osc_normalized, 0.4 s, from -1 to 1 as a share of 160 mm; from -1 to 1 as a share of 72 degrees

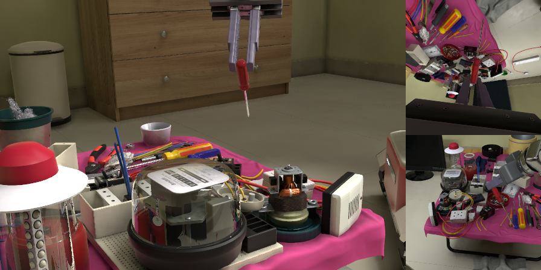R 598 339 198, -5 72 -69, -100 -6 1, 18. Camera 461 1158 307, 24 -93 -27, -97 -24 -3

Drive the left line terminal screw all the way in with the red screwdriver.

[-0.002, -0.007, -0.057, 0.258, -0.021, -0.189, 0.77]
